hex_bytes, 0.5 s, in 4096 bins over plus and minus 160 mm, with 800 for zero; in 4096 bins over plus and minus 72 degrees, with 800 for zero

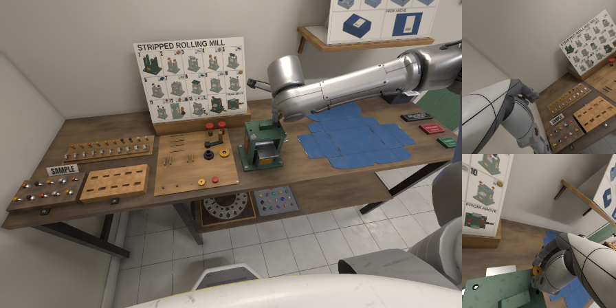R 168 422 508, 0 100 1, 50 0 87, 16, tips 16 34 134, 26 66 135, 7 67 135, -11 47 60. L -569 154 219, 0 100 0, 16 0 -99, 104, tips 9 10 133, 25 -112 135, 6 -113 135, -11 -113 131. Base. Head -9 51. Camera 599, 0 78 62, 100 0 0

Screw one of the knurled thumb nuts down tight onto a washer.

7FE7FA7FE80F8035CAF747FF6D785D81B89E83280889183E8008008008028017FF800800800000800800800800800800800800800800800800800800800800800
